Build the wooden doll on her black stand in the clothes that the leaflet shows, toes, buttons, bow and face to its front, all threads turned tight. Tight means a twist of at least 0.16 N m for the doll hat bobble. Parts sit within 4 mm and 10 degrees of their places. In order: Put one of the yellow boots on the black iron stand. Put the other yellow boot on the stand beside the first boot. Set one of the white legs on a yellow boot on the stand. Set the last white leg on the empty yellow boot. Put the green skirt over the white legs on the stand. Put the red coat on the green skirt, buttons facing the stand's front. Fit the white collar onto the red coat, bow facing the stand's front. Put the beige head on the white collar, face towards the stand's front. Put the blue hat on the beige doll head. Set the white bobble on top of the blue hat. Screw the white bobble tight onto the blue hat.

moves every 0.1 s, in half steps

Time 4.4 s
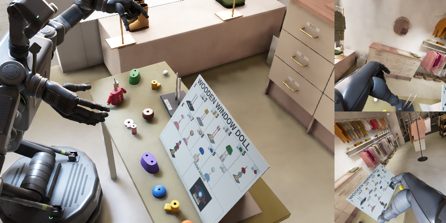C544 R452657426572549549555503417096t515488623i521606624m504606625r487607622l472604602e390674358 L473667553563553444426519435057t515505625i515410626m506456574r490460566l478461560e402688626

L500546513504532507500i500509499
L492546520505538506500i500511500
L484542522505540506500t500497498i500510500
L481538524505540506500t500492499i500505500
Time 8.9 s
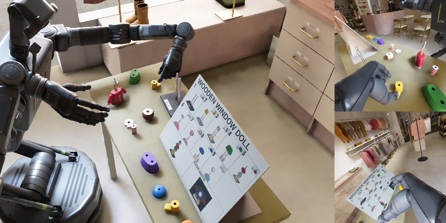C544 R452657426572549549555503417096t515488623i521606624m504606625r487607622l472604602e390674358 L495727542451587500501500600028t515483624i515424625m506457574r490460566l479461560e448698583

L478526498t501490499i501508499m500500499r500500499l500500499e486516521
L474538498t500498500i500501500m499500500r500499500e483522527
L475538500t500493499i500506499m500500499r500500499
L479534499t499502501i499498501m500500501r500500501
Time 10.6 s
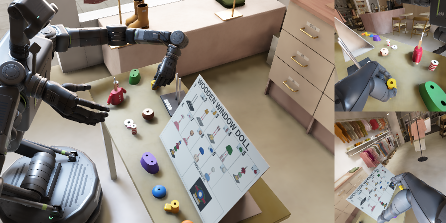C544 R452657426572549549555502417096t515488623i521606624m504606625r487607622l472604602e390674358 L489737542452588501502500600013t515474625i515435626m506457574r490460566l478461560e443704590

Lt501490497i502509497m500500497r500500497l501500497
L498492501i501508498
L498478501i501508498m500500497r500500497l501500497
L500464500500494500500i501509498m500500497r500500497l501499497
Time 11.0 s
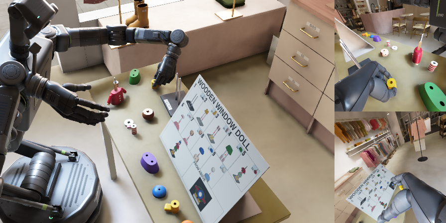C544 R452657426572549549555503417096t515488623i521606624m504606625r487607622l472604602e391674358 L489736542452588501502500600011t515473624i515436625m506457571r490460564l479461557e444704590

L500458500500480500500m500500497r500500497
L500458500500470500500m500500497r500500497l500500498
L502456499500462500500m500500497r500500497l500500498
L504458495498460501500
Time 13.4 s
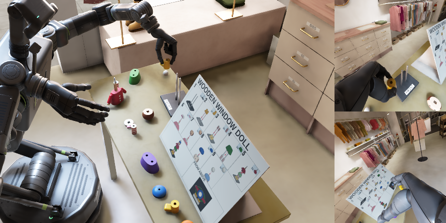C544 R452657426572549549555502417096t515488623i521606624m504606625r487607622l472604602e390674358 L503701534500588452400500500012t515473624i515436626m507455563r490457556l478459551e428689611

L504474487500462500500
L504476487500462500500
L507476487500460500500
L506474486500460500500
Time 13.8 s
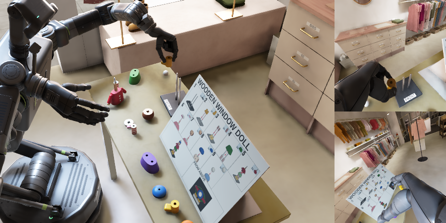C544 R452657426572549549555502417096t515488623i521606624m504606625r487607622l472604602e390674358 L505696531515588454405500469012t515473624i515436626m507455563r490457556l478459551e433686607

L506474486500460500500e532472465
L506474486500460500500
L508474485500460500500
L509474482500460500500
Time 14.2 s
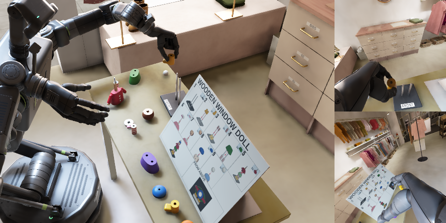C544 R452657426572549549555502417096t515488623i521606624m504606625r487607622l472604602e390674358 L507691528525588459415500447012t515473624i515436626m507455563r490457556l478459551e439680599

L508474480500460500500
L510476477500460500500
L512480476500462500500e531466439
L514490475500462500500e524458442
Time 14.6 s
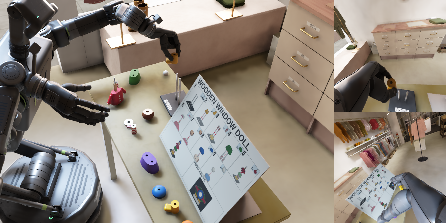C544 R452657426572549549555503417096t515488623i521606624m504606625r487607622l472604602e390674358 L510687524536588468433500426012t515473624i515436626m507455563r490457556l478459551e446675588

L512502476500462500500e519458445
L508518480500464500500e518472448
L504530487500464500500e514478454
L502536495500468500500e509484466
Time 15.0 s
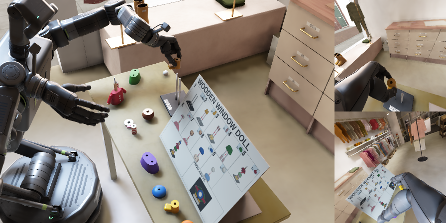C544 R452657426572549549555503417096t515488623i521606624m504606625r487607622l472604602e390674358 L512691520543588479457500410012t515473624i515436626m507455563r490457556l478459551e449668577

L499532498500478500500e506490477
L496520502500488500500e503498489
L496510502e501500497
Le501500497
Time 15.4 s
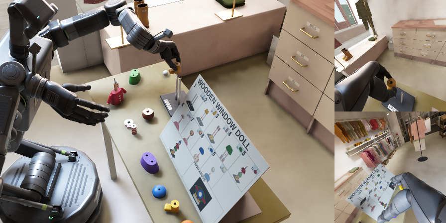C544 R452657426572549549555503417096t515488623i521606624m504606625r487607622l472604602e391674358 L512695520545588483465500406012t515473624i515436626m507455563r490457556l478459551e450667574

hold
Lt500492498
L499500503500502500500
L501506502501504502500
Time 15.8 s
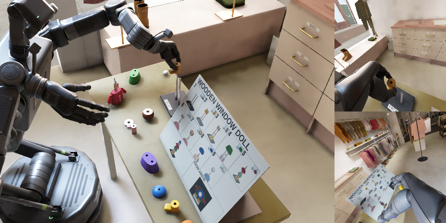C544 R452657426572549549555503417096t515488623i521606624m504606625r487607622l472604602e390674358 L512695519545588483464500407012t515473624i516436626m507455563r490457556l478459551e450667574

L501510502503506505500e498494501
L501514502e497488499
L499514503e498494501
L499522503e501506502
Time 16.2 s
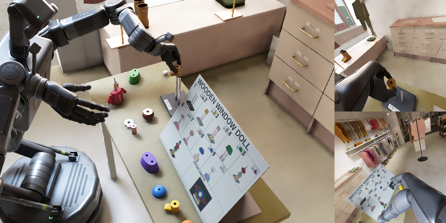C544 R452657426572549549555503417096t515488623i521606624m504606625r487607622l472604602e390674358 L513699519542589483462500408012t515473624i516436626m507455563r490457556l478459551e450666575

L499534503e502512504
L499552503
L496566502
L496576502
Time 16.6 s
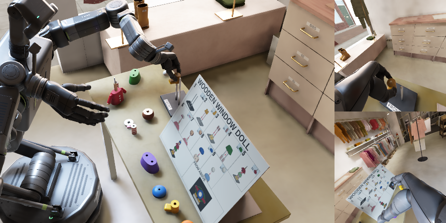C544 R452657426572549549555503417096t515488623i521606624m504606625r487607622l472604602e390674358 L513711519542589483462500408012t515473624i516436626m507455563r490457556l478459551e451670576

L498580501
L499580503e506540499
L498576501e505538497
L496566502e504532498
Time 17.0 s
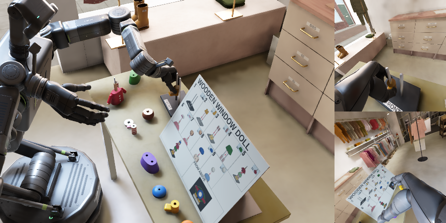C544 R452657426572549549555503417096t515488623i521606624m504606625r487607622l472604602e390674358 L513725520542589483462500408012t515473624i516436626m507455563r490457556l478459551e452678576

L496554502e502528499
L499534503
L498520501
L498508501
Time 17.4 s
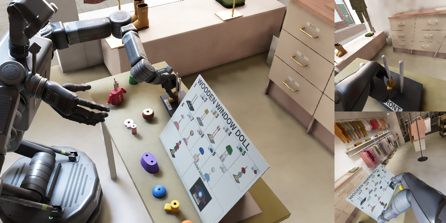C544 R452657426572549549555503417096t515488623i521606624m504606625r487607622l472604602e390674358 L513734519542589483462500408012t515473624i516436626m507455563r490457556l478459551e452683576

hold
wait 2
Ri499500500m500493500r500499500
Ri497500500m500467494r500480501l501492504
Ri495500500m501444473r501448487l503463506
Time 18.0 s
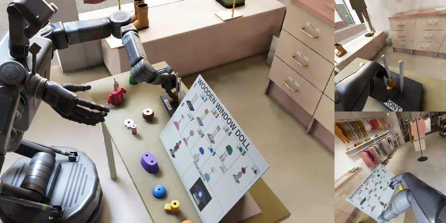C544 R452657426572549549555503417096t515488623i520606624m504595625r487602622l472603603e390674358 L513734519542589483462500408012t515473624i516436626m507455563r490457556l478459551e452683576

Ri495500500m502449457r502437457l507439486
Rm501472460r502458447l506446460
Rm501492478r502485460l505473455
Rm501498493r501499487l501496473
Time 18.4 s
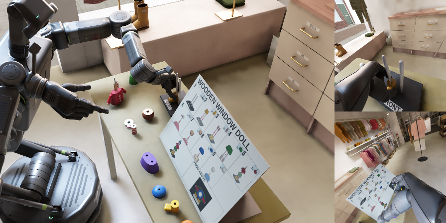C544 R452657426572549549555503417072t515488623i515605624m506544580r490540571l479538572e390674358 L513734519542589483462500408012t515473624i516436626m507455563r490457556l478459551e452683576

Rm500499495r500500498l500500491
Rr500500498
R503504496t500505502i500489502r500500496l500500496 Lt500496500i500505499
R514514488498498501500t500511502i500483502 Lt500499500i500501500
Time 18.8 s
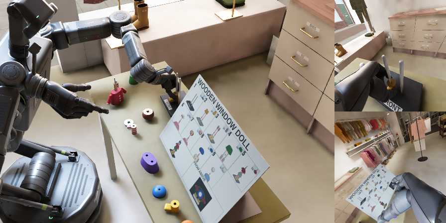C544 R453657425572549549555503417070t515488623i515603624m506543575r490540568l479538562e390674358 L513734519542589483462500408012t515473624i515436626m507455563r490457556l478459551e452683576

R531530473498494501500t500511501i500484501 Lt500501500i500499500
R550544458497490504500t500512500i500489500 Lt500501500i500498500
R564554446497486504500t500510500i500489500 L495492503t500502500i500498500
R571560441496484505500t500511500i500489500 L489480506t500503500i500497500
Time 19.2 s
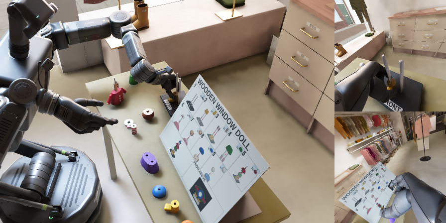C544 R462666418568551553560503420045t515504625i515584626m506543575r490540566l479539560e378681356 L512734520542589483462500408015t515475624i515433626m507455563r490457556l478459551e452683576

R569568442493484504500t500511500i500496500 L482466509499502498500t500507500i500492500m500501504r500502503l500500502
R564580446493482504500t500510500i500496500 L475458513498504496500m500502507r500503504l500501503
R558588452493480504500t500502500i500494500m500500499 L465458523495510491500t500503500m500502508r500502507l501502506
R554590452493480504500t501514498i502480496m501500497r500501498l500500498 L451464537493516486500t500501500m500500506e466486572
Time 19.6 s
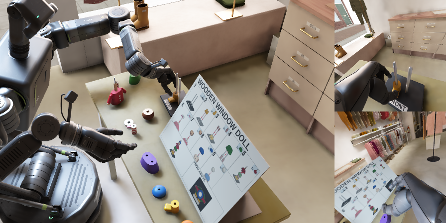C544 R475682407558556559570502429030t515515625i515576626m506543575r490540566l479539560e368683355 L508726522544588480459500409024t515481624i515426626m507457569r490460560l478460554e450680582

R553590450493480504500t500501500i500500499m501500500r500501500l501500500 L444478552490524481500m500499505r500501503l500500503e445494598
R554588444493482504500t499501500i499505500m500500501r500500501l500500501 L443494564487528480500r500500502l500500502e427508615
R554584444493482504500l500500501 L448504570484528479500r500500502l500500502e407520621
R556586444493482504500t500499500 L453512574484528479500r500500502e390530618
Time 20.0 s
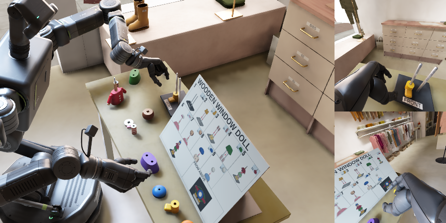C544 R486700396548560564579501439027t515517625i515575625m506543574r490540566l479539560e369685355 L497724533551579465443500418025t515481624i515425626m507457574r490460564l478461558e436681603

R558584443493484504500 L454508576484528479500r500500502e371528612
R556584444493486504500i500501500 L453506574484526482500e361524597
R555580449494490501500 L459498564485522485500
R553580454496494500500 L467494549490516489500
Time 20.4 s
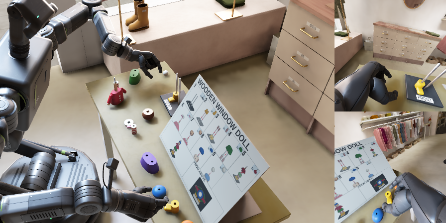C544 R497718385540564566585501448027t515517624i515576625m506543574r490540566l478539560e379688355 L489725547553567447429500429025t515481624i515425626m507456574r490460566l478461559e409686623

R544566468 L479494529495508494500
R532550483
R518530495 L497498504
R507512501 L498498501
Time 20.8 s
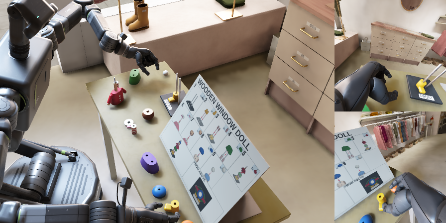C544 R504729380539564566586500449028t515517624i515576625m506543574r490540566l478539560e386692357 L486724550552564444427500432025t515481624i515425626m507456574r490460566l478461559e401686626

hold
hold
hold
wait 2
R498494501
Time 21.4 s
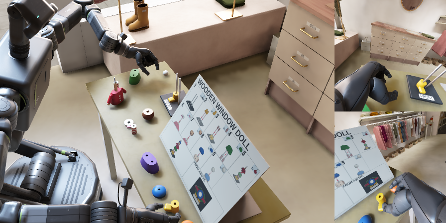C544 R505730381539564566586500449028t515517624i515576625m506543574r490540566l478539560e387692357 L486724550552564444427500432025t515481624i515425626m507456574r490460566l478461559e401686626

R496492502
hold
hold
hold
R506510512500498500500t500503500i500498500
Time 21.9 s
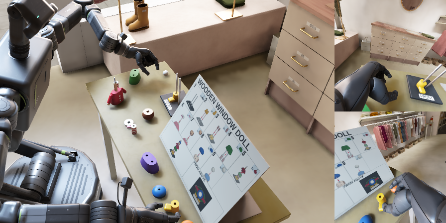C544 R505729381539565566586500449028t515517624i515576625m506543574r490540566l478539560e386692357 L486724550552564444427500432025t515481624i515425626m507456574r490460566l478461559e401686626

R513522525t500504500i500497500
R519532533502498499500t501517497i502484497m500500498r500501498l500500498e526506507
R518530531502498499500t500502500i500497500m500501500r500501500l501500500
R515522528t500511498i501490498m500500499r500500499l501500499
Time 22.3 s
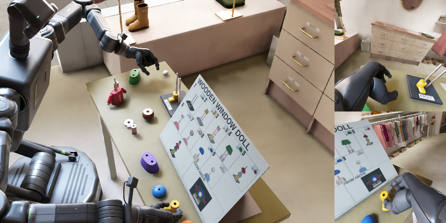C544 R508734385539564567587500450014t516527623i516567624m506543573r490540565l478539559e391693358 L486724550552564444427500432025t515481624i515425626m507456574r490460566l478461559e402686626

R509518522t499493501i499506501m500500501r500500501l500500501
R505508513i499504501
Ri499506501r500500501l500500501
hold
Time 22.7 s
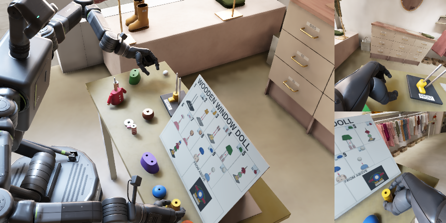C544 R510738389538564567587500450019t515523624i515571625m506543574r490541566l478539559e393694359 L486724550552564444427500432025t515481624i515425626m507456574r490460566l478461559e401686626

Ri500501500
hold
R499498503498502501500
R503496505498506501500
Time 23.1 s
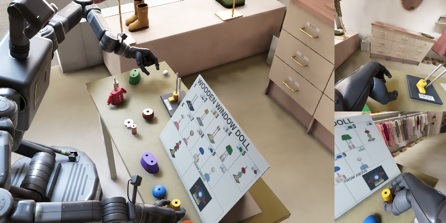C544 R510738389539564566586500449022t515521624i515573625m506543574r490540566l479539560e393694359 L486724550552564444427500432025t515481624i515425626m507456574r490460566l478461559e401686626

R504496507
R502496504500504500500
hold
hold
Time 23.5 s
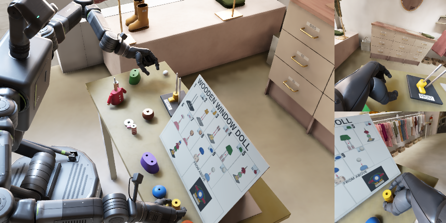C544 R511737389540564565585500447022t515521624i515573625m506543574r490540566l479539560e394694359 L486724550552564444427500432025t515481624i515425626m507456574r490460566l478461559e401686626

R498498501
Rt500503500i499499500
Rt500505500i499496500
Ri500496500
Rt500504500i500496500
Rt500503500i500496500
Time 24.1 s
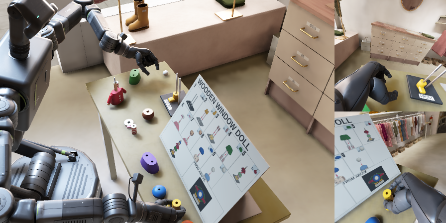C544 R511738390540564565585500447015t515526624i515569625m506543574r490540566l479539560e394694359 L486724550552564444427500432025t515481624i515425626m507456574r490460566l478461559e401686626

Rt500503500i500496500
Rt500503500i500496500
Rt500499500i500499500
Rt501504499i501495499m500500499r500500499l500500499
Rt501508498i501492498m500500497r500500497l501500497
R498494501
R498484501t501509498i501492498m500500497r500500497
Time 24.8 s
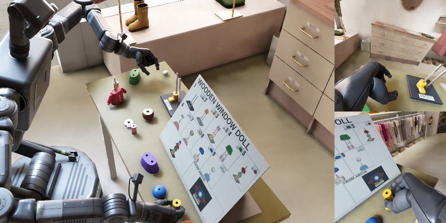C544 R511738390540565565585500447011t515528624i515566625m506543572r490540564l479539557e394694359 L486724550552564444427500432025t515481624i515425626m507456574r490460566l478461559e401686626

R499470503m500500497r500500497l501500497
R498454510499498498500m500500497
R497446524500496500500m500500497r500500497
R496438549500494500500m500500497r500500497l500500498
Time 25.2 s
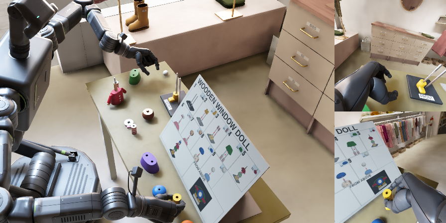C544 R511730392540564565586500448011t515529624i515566625m506543568r491540561l480539555e393692358 L486724550552564444427500432025t515481624i515425626m507456574r490460566l478461559e401686626

R498434573500492500500
R497434590500490500500m500500497r499501497l500501498
R495440598500488500500
R492448601500488500500
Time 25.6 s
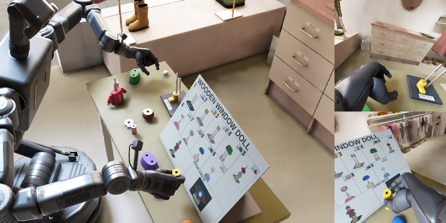C544 R510718408535565568589500454011t515529624i515566625m506543565r490541558l479540552e397690359 L486724550552564444427500432025t515481624i515425626m507456574r490460566l478461559e401686626

R490452602500488500500m500501498r500501499l500501499e536488513
R488456606500486500500e540486515
R488458606500486500500
R485464605500486500500m500501500r500501499l500501499
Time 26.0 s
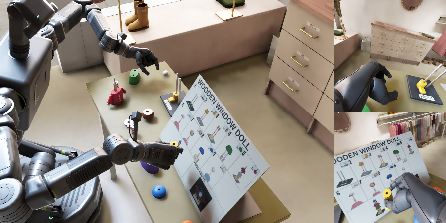C544 R508709429529565571593500462012t515529624i515566625m506544563r490542557l479541551e405688362 L486724550552564444427500432025t515481624i515425626m507456574r490460566l478461559e401686626

R481466607502484499500
R479470606500484500500
R474470606500486500500
R471474608500486500500e551486532
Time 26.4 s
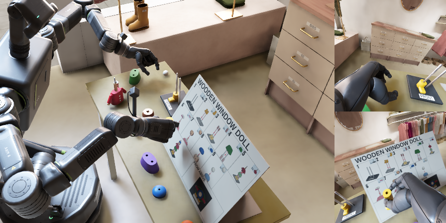C544 R504704448522565573596500471012t515529624i515566625m506545563r490542556l478542551e414687368 L486724550552564444427500432025t515481624i515425626m507456574r490460566l478461559e401686626

R469478604500486500500
R469482604500484500500
R468482607502484499500
R470486606502486499500
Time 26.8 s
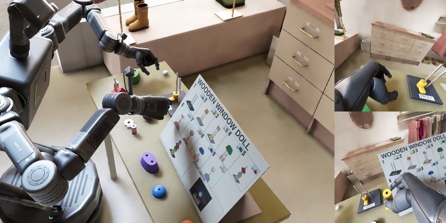C544 R497699473513565575598500482012t515529624i515566625m506545563r490542556l478542551e425685375 L486724550552564444427500432025t515481624i515425626m507456574r490460566l478461559e401686626

R475486608500488500500
R487484604500488500500e559484566
R505480597500488500500
R530478584500490500500
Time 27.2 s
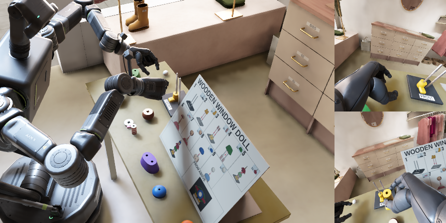C544 R495697494507565576600500491012t515529624i515566625m506545563r490542556l478542551e437683388 L486725550552564444427500432025t515481624i515425626m507456574r490460566l478461559e401686626

R553476572500490500500
R574474559502490499500
R580478546502492499500
R572488530502494499500
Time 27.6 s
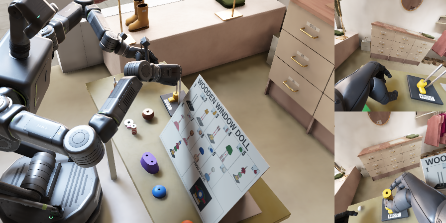C544 R508693508501565576600501498012t515529624i515566625m506545563r490542556l478542551e445680403 L486725550552564444427500432025t515481624i515425626m507456574r490460566l478461559e401686626

R554500517
R531514504
R512518498500500500500
R501514497
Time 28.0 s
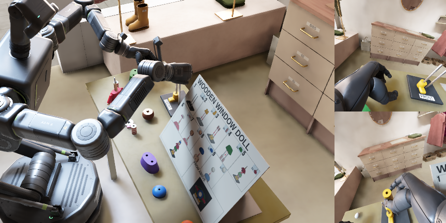C544 R516695510500565576600501500012t515529624i515566625m506545563r490542556l478542551e448682409 L486725550552564444427500432025t515481624i515425626m507456574r490460566l478461559e401686626

hold
R497498499
hold
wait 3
R497498495
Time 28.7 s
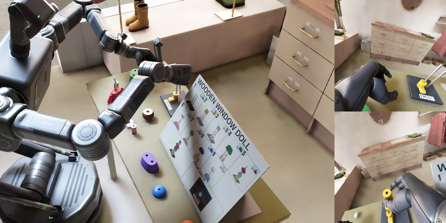C544 R516696510500565576600501500012t515529624i515566625m506545563r490542556l478542551e448682409 L486724550552564444427500432025t515481624i515425626m507456574r490460566l478461559e401686626

hold
hold
hold
R497504499499502498500
R495512498496502497500
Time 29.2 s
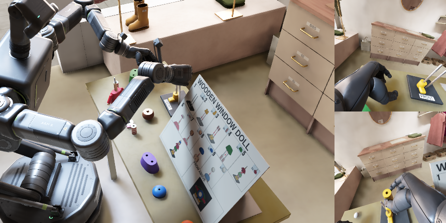C544 R516696510500565576600500499012t515529624i515566625m506545563r490542556l478542551e448682409 L486724550552564444427500432025t515481624i515425626m507456574r490460566l478461559e401686626

R495518498
R498522496
R499538498
R499558498
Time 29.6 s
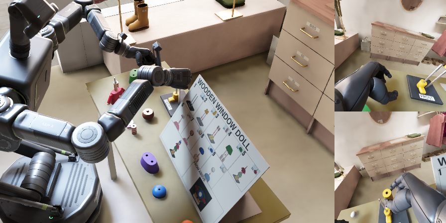C544 R516702510501566575600500499012t515529624i515566625m506545563r490542556l478542551e447685408 L486724550552564444427500432025t515481624i515425626m507456574r490460566l478461559e401686626

R497574499
R496584497
R496590497
R498588496e496544500
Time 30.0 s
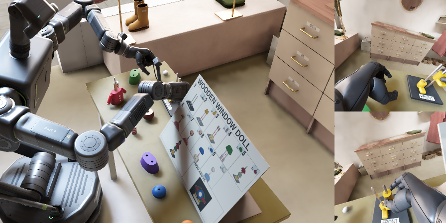C544 R516718510501566575600500499012t515529624i515566625m506545563r490542556l478542551e447694407 L486725550552564444427500432025t515481624i515425626m507456574r490460566l478461559e401686626

R499578498e495538503
R499564498
R497544499
R496526497
